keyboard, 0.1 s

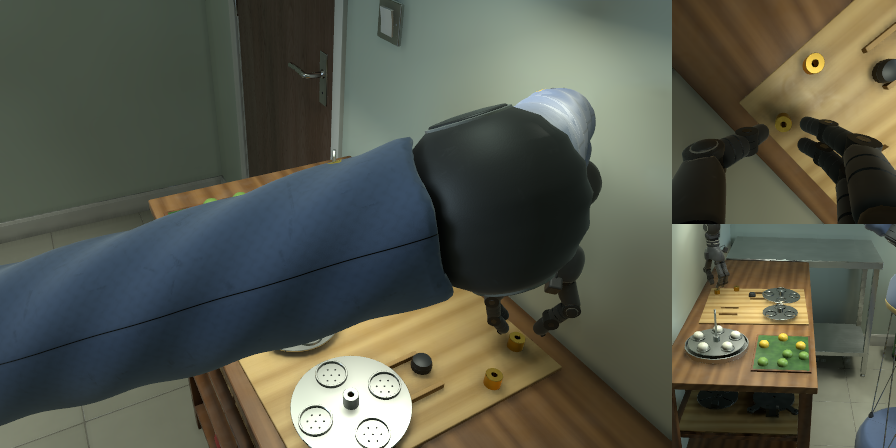R 326 643 661, -3 100 1, -97 -3 23, 38, tips 0 -31 177, 15 30 178, -15 30 178. Base. Camera 710, 2 57 82, 100 -3 0

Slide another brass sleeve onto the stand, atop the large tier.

> x1
